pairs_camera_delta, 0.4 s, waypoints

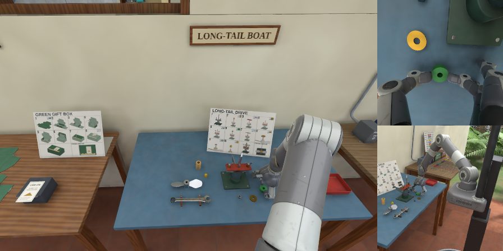R 423 353 1011, 0 74 68, -4 -68 73, 32, tips 0 -29 158, 30 95 176, 0 26 160, -30 94 176. Base. Camera 927, 0 -78 -63

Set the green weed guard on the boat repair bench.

position x=+0 y=-11 z=-9 rotation rx=+0.1 ry=+0.0 rz=+0.0 grip=+16 thumb thumb_x=+0 thumb_y=-9 thumb_z=+2 index index_x=+0 index_y=+11 index_z=-6 middle middle_x=+0 middle_y=+11 middle_z=+3 ring ring_x=+0 ring_y=+11 ring_z=-6 | base forward=+0 left=+0 turn_left=+0.0
